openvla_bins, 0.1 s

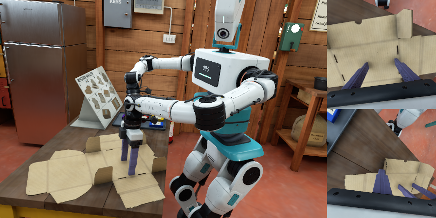R -131 111 1091, 7 100 3, 42 0 -91, 0. L -143 222 907, -14 94 31, 42 34 -84, 92. Base. Camera 541, 8 -94 -34

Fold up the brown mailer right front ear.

132 136 121 128 128 128 0 128 128 128 128 128 128 183 128 128 128
